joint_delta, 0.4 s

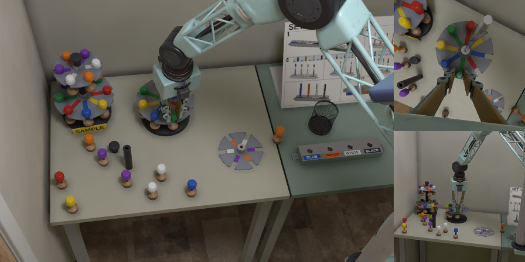R joints -49 45 98 -6 32 37, 591 620 907, 9 3 -100, 29 -96 0, 28. Torso joints 142. Camera -424 761 2296, 55 -12 -82, -15 -99 5

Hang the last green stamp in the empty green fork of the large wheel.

R493507485495511567498
